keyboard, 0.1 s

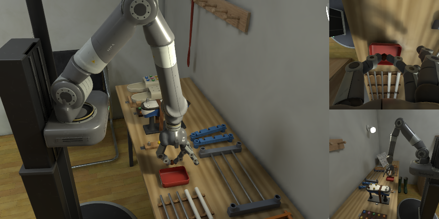R 47 844 908, 0 100 0, 98 0 22, 10, tips 0 -18 176, 30 95 176, 0 16 178, -30 101 174. Base. Camera 937, 1 54 84, 100 -2 0

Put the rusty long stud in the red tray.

> d1 f9 s1 x10
